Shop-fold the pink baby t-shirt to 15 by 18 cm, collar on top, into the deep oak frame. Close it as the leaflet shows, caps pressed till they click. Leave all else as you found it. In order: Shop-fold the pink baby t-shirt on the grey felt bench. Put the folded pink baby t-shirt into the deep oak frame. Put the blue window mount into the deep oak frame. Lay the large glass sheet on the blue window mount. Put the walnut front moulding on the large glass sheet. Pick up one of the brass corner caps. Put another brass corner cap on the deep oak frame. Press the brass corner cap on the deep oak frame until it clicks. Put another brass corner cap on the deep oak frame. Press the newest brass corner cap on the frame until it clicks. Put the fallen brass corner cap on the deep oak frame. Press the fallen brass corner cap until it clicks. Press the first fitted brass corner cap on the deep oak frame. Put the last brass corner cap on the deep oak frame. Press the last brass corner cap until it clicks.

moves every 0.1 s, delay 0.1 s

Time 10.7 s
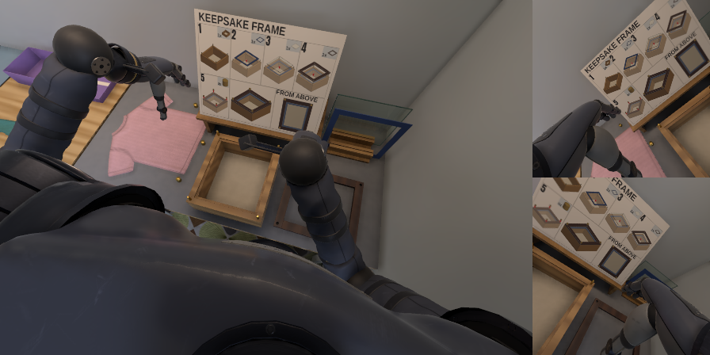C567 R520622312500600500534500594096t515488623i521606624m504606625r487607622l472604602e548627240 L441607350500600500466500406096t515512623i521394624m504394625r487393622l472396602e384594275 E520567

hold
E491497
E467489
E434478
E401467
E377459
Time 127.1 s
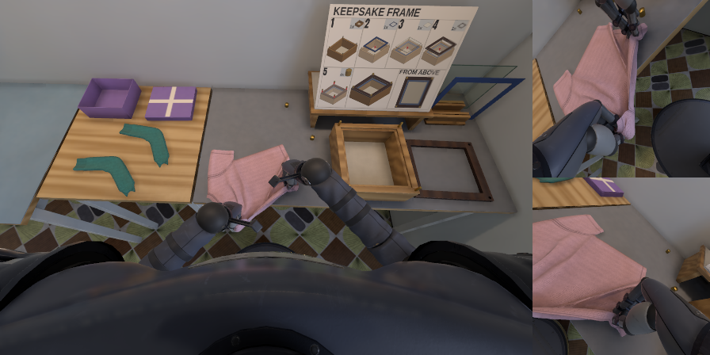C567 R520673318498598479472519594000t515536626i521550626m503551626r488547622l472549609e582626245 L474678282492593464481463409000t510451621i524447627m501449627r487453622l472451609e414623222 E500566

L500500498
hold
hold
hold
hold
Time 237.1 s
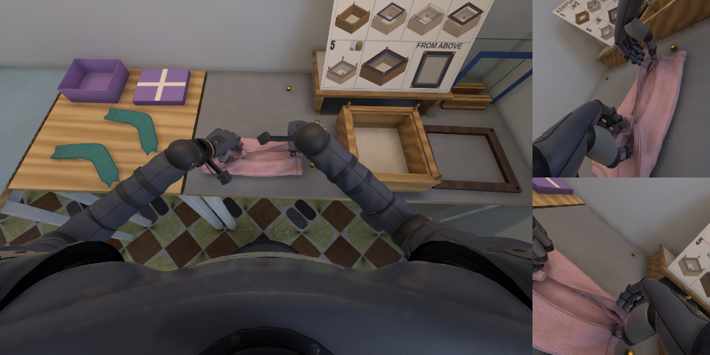C567 R521645338500600500503500600028t515525624i521569625m504568625r487569622l473571609e583621267 L473650335501599516439513422029t515475624i521431625m504432625r488431622l472429609e397613256 E500566

L500499500496500500500
L498499499497500500500
L496500497497500501500
L495500494496500501500
L494500492495500500500
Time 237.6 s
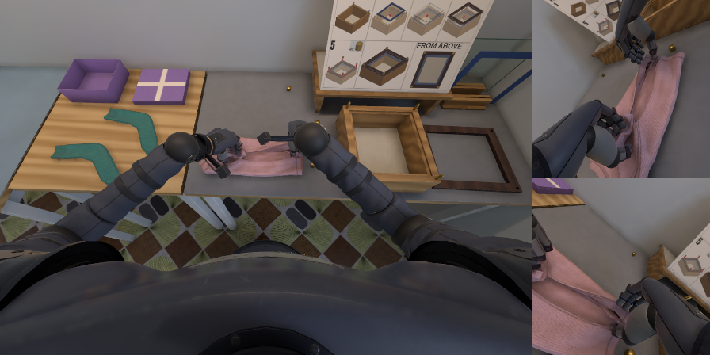C566 R521645338500600500503500600028t515525624i521569625m504568625r487569622l473571609e583621267 L472650334500600508439506421028t515475624i521432625m504432625r488431622l472429609e397612259 E500566

L492499491494500500500
L492497491495500500500
L494491493497500500500
L497486495
L498486497
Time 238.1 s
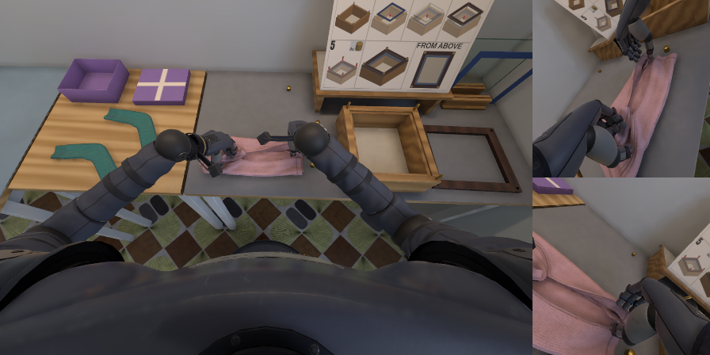C566 R522645338500600500503500600028t515525624i521569625m504568625r487569622l473571609e583621267 L469648329500600500439500421028t515475624i521432625m504432625r488431622l472429609e393609259 E500566

L498489498
L499492498
L499495499
hold
L500499500
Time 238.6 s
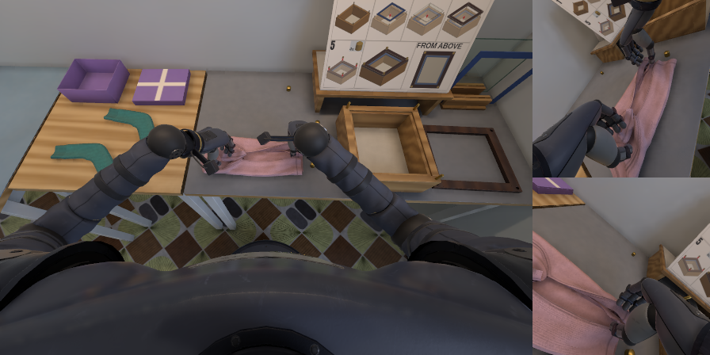C566 R522645338500600500503500600028t515525624i521569625m504568625r487569622l473571609e583621267 L468643328500600500439500421028t515475624i521432625m504432625r488431622l472429609e392607259 E500566

hold
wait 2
L498499502500502500500
L495498505500505500500
L491497509500507500500
L489496511500509500500
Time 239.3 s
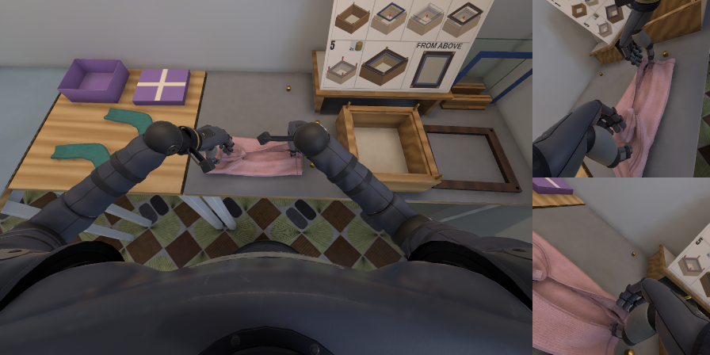C566 R521645338500600500503500600028t515525624i521569625m504568625r487569622l473571609e583621267 L466642330500600500435500424028t515475624i521432625m504432625r488431622l472429609e390606260 E500566

L488495513500511500500
L486495514500512500500
L486494515500513500500
L486494515500513500500
L486494515500512500500
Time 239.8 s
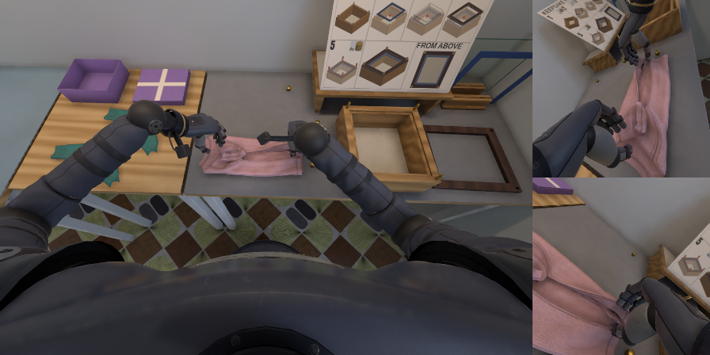C566 R522645338500600500503500600028t515525624i521569625m504568625r487569622l473571609e583621267 L460640337500600500420500440028t515475624i521432625m504432625r488431622l472429609e386599265 E500566

L486495515500512500500
L486496514500512500500
L487497514500512500500
L488499514500513500500
L490502512500513500500
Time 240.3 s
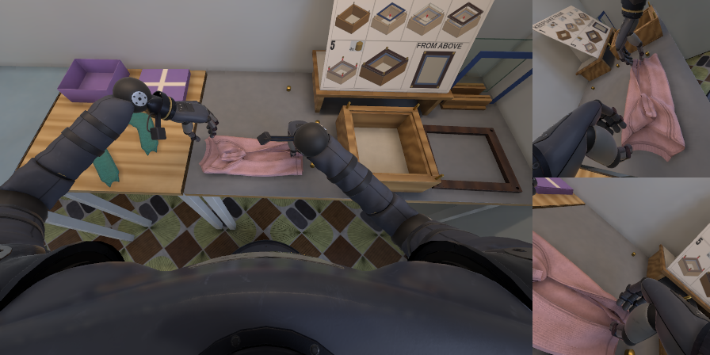C566 R522645338500600500503500600028t515525624i521569625m504568625r487569622l473571609e583621267 L452637345500600500409500459028t515475624i521432625m504432625r488431622l472429609e386595271 E500566

L490503512500512500500
L490502513500512500500
L489502513500513500500
L490503512500513500500
L491503510500510500500
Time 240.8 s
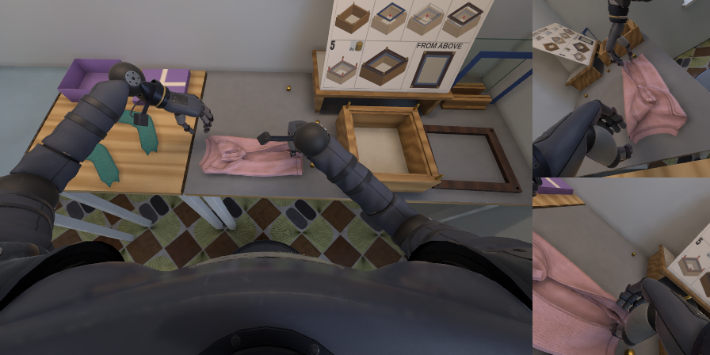C566 R522645338500600500503500600028t515525624i521569625m504568625r487569622l473571609e583621267 L447639352500600500402500482028t515475624i521432625m504432625r488431622l472429609e389594279 E500566

L493502508500508500500
L495501505500506501500
L497500503500504501500
L499500502
hold
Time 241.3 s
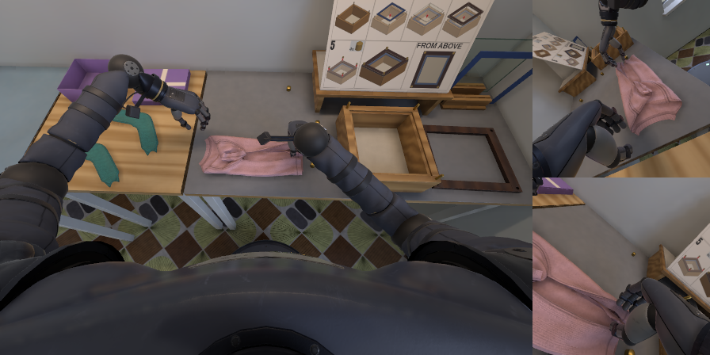C566 R521645338500600500503500600028t515525624i521569625m504568625r487569622l473571609e583621267 L444640355500600500400500494028t515475624i521432625m504432625r488431622l472429609e392593284 E500566

hold
hold
R497499499500498500500t500499500m500501500r500501500l500501500 Lt500501500i500499500m500499500r500499500l500499500
R494498498500496500500 L501501500
R490498497500494500500 L502501500500500499500
R488497497500492500500 L502501499500501499500
